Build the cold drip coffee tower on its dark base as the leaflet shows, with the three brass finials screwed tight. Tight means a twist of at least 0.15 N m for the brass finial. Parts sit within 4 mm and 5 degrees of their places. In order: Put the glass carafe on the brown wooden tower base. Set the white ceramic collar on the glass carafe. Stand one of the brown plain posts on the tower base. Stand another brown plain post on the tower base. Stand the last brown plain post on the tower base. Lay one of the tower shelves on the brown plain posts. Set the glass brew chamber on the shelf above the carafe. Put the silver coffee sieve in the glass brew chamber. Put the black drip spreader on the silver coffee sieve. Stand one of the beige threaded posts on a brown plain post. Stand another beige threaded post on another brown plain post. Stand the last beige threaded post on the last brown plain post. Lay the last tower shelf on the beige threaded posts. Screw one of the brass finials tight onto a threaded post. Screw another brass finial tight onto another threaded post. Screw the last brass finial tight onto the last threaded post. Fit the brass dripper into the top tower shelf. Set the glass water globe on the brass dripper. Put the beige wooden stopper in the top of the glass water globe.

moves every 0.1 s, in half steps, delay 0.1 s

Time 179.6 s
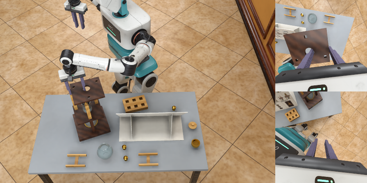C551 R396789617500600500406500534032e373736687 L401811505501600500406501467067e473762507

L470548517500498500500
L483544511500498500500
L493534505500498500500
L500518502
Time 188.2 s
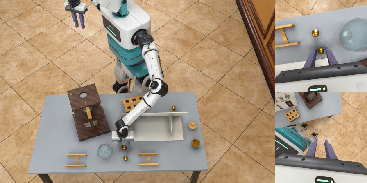C551 R396789617500600500406500534032e373736687 L465910468500600500400500498027e517797500

hold
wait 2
L500480500500498500500
L498456500500494500500
L498428500500486500500
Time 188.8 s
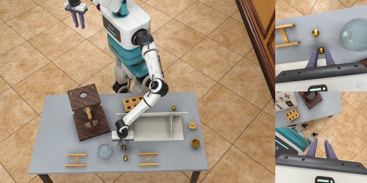C551 R396789617500600500406500534032e373736687 L465907467499600499400499496027e519795500

L498408502500480498500
L496398504502478498500
L492396505502476500500
L489396507500474500500
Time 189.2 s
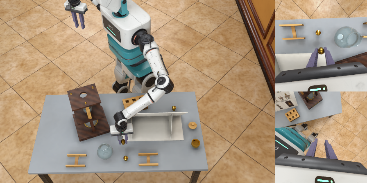C551 R396789617500600500406500534032e373736687 L464886468500600499402499481027e527789502

L485396509500474498500
Re502500500 L481398510502474498500e500476500
L477400514502474500500e496474500
L472400518502476500500
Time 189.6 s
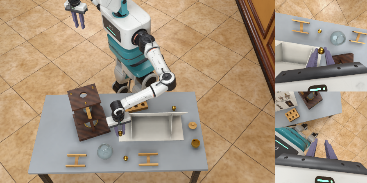C551 R396789617500600500406500534032e373736687 L461866470500600499407499464027e528786502

L468402519500476498500
L462406523500474498500
L456410526500474500500
L447416529502476500500
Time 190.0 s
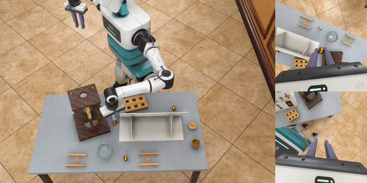C551 R396789617500600500406500534032e374736687 L453841475500600499417499444027e522780501

L441422533502476498500
L432430538500474500500
L426438542500474500500e434460498
L424444546500474500500e428460502
